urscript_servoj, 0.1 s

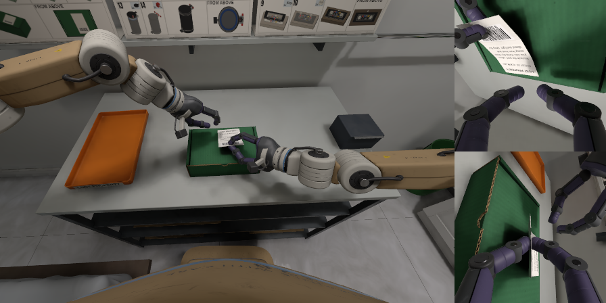R joints 68 40 -105 120 10 -32 89, 424 -17 895, 56 74 -37, 52 4 85, 0, tips 0 -6 145, 0 6 146. L joints 88 25 -85 92 -57 -8 61, 497 50 912, 31 -50 -81, 12 86 -49, 14, tips 0 16 146, 0 -15 146. Torso joints 453. Base. Head 0 54. Camera 100 -1 1312, 59 0 -81, 0 -100 0
servoj([1.1807, 0.6925, -1.8249, 2.0908, 0.1709, -0.5528, 1.5553]) # right
rq_move(255) # right
set_thumb([0.000, -0.006, 0.145]) # right
set_index([0.000, 0.006, 0.146]) # right
servoj([1.5350, 0.4428, -1.4773, 1.6089, -1.0026, -0.1377, 1.0583]) # left
rq_move(226) # left
set_thumb([0.000, 0.016, 0.146]) # left
set_index([0.000, -0.015, 0.146]) # left
set_torso([0.453])
set_base([0.000, 0.000, 0.0000])
set_head([-0.0011, 0.9408])

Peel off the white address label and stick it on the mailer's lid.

servoj([1.2366, 0.6850, -1.8104, 2.0725, -0.0016, -0.5253, 1.7853]) # right
set_thumb([0.000, 0.004, 0.141]) # right
set_index([0.000, -0.009, 0.139]) # right
servoj([1.5344, 0.4452, -1.4768, 1.6145, -1.0011, -0.1419, 1.0602]) # left
rq_move(227) # left
set_thumb([0.000, 0.017, 0.146]) # left
set_index([0.000, -0.014, 0.146]) # left
set_base([0.000, 0.000, 0.0002])
set_head([0.0019, 0.9406])
